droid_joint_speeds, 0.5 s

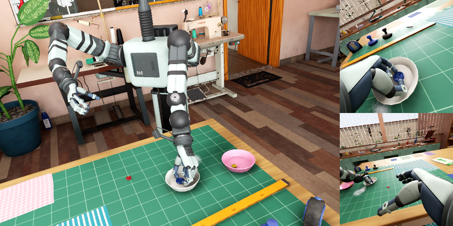R joints 135 28 30 101 -19 -10 7, 551 -6 207, -17 82 -54, 97 23 5, 81, tips 13 -10 103, 18 89 104, 3 90 105, -11 90 102. L joints 121 11 -6 83 11 6 50, 657 360 5, 36 -24 -90, -54 -84 1, 13, tips 14 -21 91, 14 -56 92, 5 -37 57, -9 -35 50. Torso joints 678. Camera 1252 638 580, -81 -39 -45, -38 92 -11

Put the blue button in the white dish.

[0.00, 0.00, 0.00, 0.01, 0.00, 0.00, 0.00, 0.00, 0.000, 0.000, 0.000, 0.000, 0.000, 0.000, 0.000, 0.000, 0.000, 0.000, 0.000, 0.000, 0.18, -0.01, -0.02, 0.07, -0.01, -0.10, -0.05, 0.78, -0.001, 0.011, 0.001, -0.004, -0.015, 0.002, 0.000, 0.000, 0.004, 0.000, 0.002, 0.006, 0.000]
